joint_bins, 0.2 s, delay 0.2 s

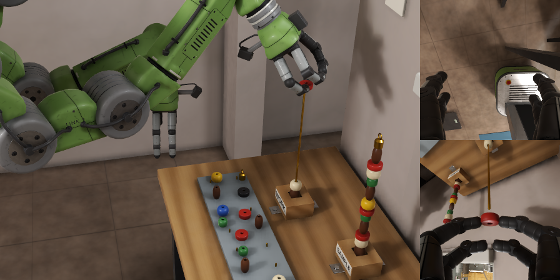R joints -27 25 55 55 105 128 76, 668 -34 300, 61 -22 -76, 34 94 0, 21, tips 18 -18 131, 18 19 131, -18 11 128, -18 -12 128. L joints 14 -37 65 82 55 -142 129, 383 271 4, 0 0 -100, -5 -100 0, 126, tips 18 74 147, 18 -74 147, -18 -74 147, -18 74 147. Torso joints 604. Base. Camera 384 -1052 843, 7 84 -54, 100 -8 0

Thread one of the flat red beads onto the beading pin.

128 125 126 131 130 125 131 10 128 128 128 128 128 128 128 128 128 128 128 128 128 128 128 128 128 128 128 255 128 128 128 128 128 128 128 128 128 128 128 128 128 128 128 128
